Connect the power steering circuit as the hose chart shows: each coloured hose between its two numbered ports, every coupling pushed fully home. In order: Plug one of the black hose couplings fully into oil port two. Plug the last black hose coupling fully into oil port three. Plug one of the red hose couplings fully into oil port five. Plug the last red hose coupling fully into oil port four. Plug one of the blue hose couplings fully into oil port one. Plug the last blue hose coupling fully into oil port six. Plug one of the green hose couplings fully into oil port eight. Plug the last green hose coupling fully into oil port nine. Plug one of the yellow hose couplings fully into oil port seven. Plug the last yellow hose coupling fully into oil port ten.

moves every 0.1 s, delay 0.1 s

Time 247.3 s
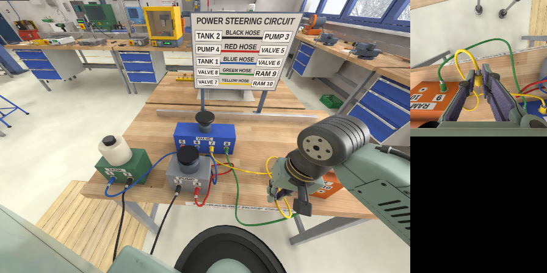C544 R553599292502600506403500526014e584556206 E522544

R532500483e484503474
R534501484499500499500e482495475
R534501486e487499482
R535502489499500499500e493506488
R537504491499500500500e492498490
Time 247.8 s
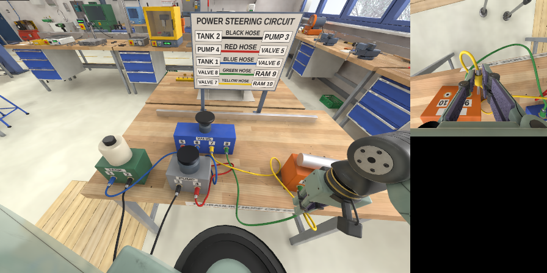C544 R570599284501600506404499527014e577559193 E522544

R536507493e491489493
R534509494499501499500e496495497
R529514497e502507501
R522520501e504509503
R513518505e505507505
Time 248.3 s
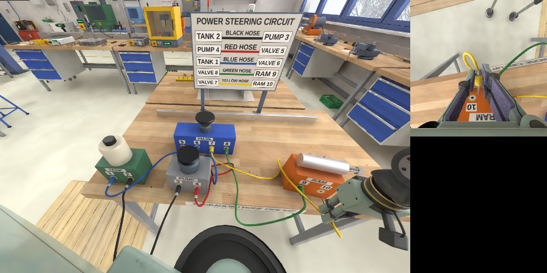C544 R588604280500600504404499527014e575560190 E522544

R506513508
R502507506500500500500
R500504503
R500501501
hold
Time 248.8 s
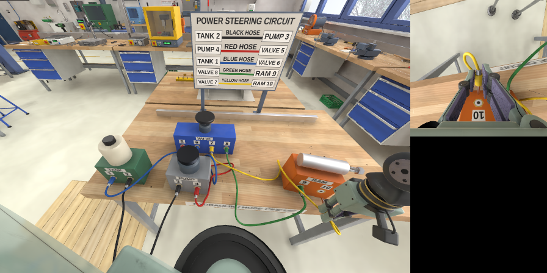C544 R592610283500600504404499527014e577562192 E522544

hold
R500499501
R501499503500500499500
R502498505501499499500
R502498505
R502498505501499499500
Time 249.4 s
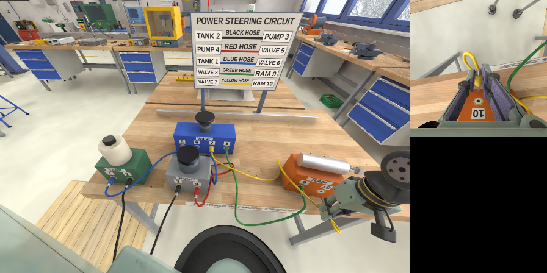C544 R592609284501600505404500526014e578562193 E522544

R502498505
R501499506
R501500506
R502500506
R502500505
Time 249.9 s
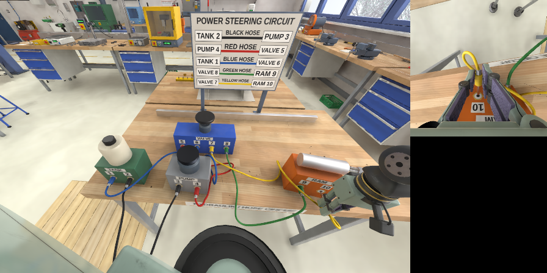C544 R593609287502600505403501526014e579562195 E522544

R501500505
R501500507
R502501508
R502501506
R502501506
